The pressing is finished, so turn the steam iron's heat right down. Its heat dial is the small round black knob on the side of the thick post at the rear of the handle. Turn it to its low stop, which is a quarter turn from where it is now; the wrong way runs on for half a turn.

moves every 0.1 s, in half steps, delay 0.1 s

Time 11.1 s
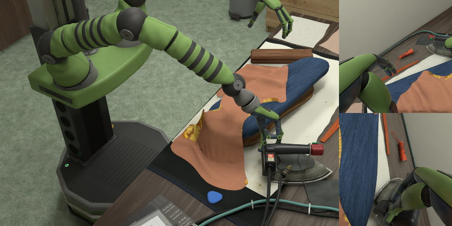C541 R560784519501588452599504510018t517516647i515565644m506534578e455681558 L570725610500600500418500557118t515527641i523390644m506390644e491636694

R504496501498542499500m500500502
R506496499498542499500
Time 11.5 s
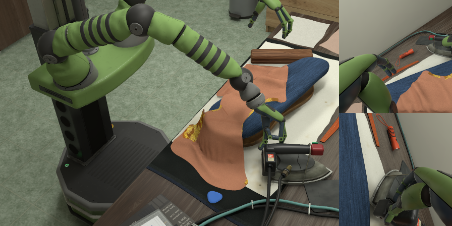C541 R560783518488588454598504482018t517516647i515566644m506533579e461684568 L570725610500600500418500557118t515527641i523390644m506390644e491636693

R502498497500538500500t498511500i500488500
R501498498498526499500t498511499i500489500
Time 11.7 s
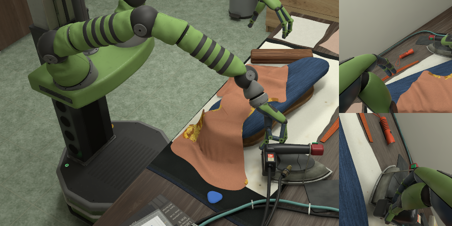C541 R561783518481588457594504466010t516522647i515560644m506534580e464689572 L570725610500600500418500557118t515527641i523390644m506390644e491636694

Rt498499500i500498499
Rt499505500i501493496m500500499
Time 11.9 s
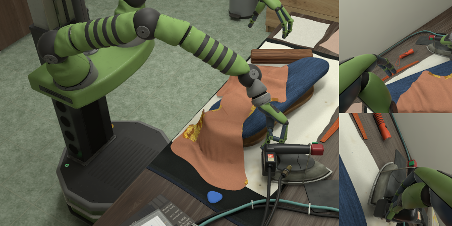C541 R561783518479588457592504462009t516522647i515559645m506534580e465690573 L570725610500600500418500557118t515527641i523390644m506390644e491636694

Rt500512500i502487493m500500496
Rt500518500i502483493
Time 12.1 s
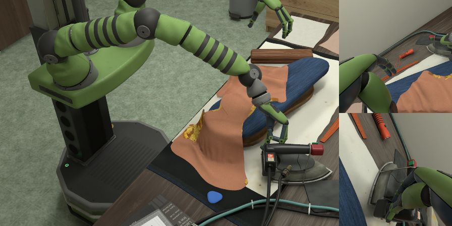C541 R561783518479588457592503461009t516522647i515558644m506534579e465690573 L570725610500600500418500557118t515527641i523390644m506390644e491636694

R497498501500498500500i502485494m501500496
R494498501500488500500i501486495m501500496
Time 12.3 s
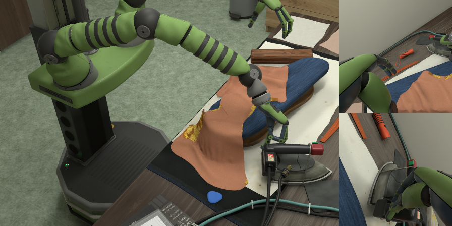C541 R561783518479588457592503462007t516523647i515556643m506534577e465690573 L570725610500600500418500557118t515527641i523390644m506390644e491636694

R493500503500476500500t500511500i501491497
R492500502500466500500t499505500i500496499m500500496
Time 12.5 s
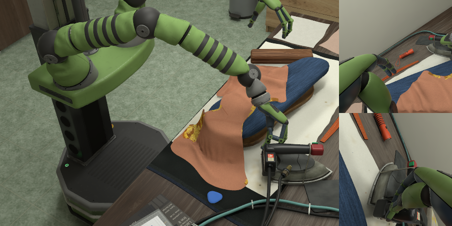C541 R561783518482588455595503468007t516523647i515556643m506534576e464688573 L570725610500600500418500557118t515527641i523390644m506390644e491636694

R492500502502460501500
R492500502502460501500
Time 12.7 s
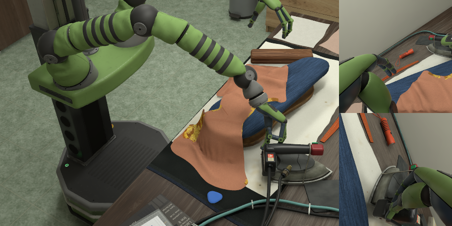C541 R561783518486588454597503477008t516523647i515557643m506534576e463686572 L570725610500600500418500557118t515527641i523390644m506390644e491636694

R490500500500460500500
R490500500500460500500m501500499
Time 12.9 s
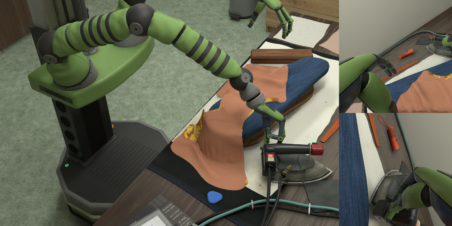C541 R560783518492588453599504490008t516523647i515557643m506534575e461684568 L570725610500600500418500557118t515527641i523390644m506390644e491636693

R490500500500460500500
R490500500502460501500
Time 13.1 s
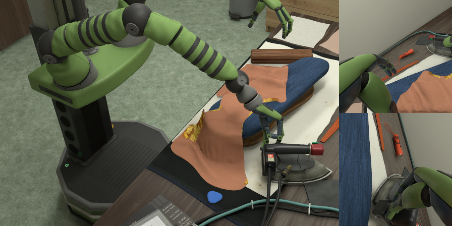C541 R560783518498587451600504503008t517523647i515558643m506534575e458681565 L570725610500600500418500557118t515527641i523390644m506390644e491636693

R491500499502462501500t499504500i501496499
R492500497501472498500t499501500i500499500
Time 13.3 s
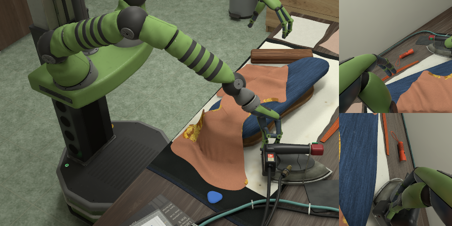C541 R560783519504587452599504516008t517523647i515557643m507534575e455681559 L570725610500600500418500557118t515527641i523390644m506390644e491636693

R495498497501482498500t500499500i500501500m500500499
R496500499t499498500i500501500m499500500
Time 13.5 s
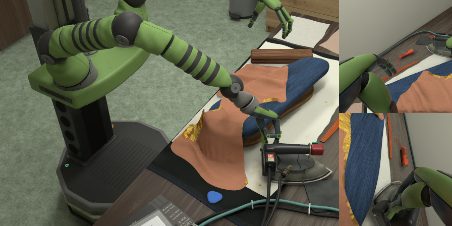C541 R560783519509587452597504525009t517523647i515558644m507534575e452681553 L570725610500600500418500557118t515527641i523390644m506390644e491636694

Rt499497500i500502500m500500499
Rt499497500i500502500m500500499
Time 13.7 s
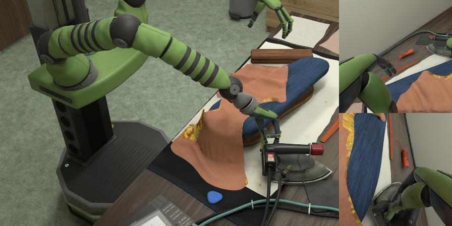C541 R560783518510588453596504527010t517521647i515559644m506534575e450682550 L570725610500600500418500557118t515527641i523390644m506390644e491636693

Rt499495500i500506500m500500501
Ri500506500m500500503
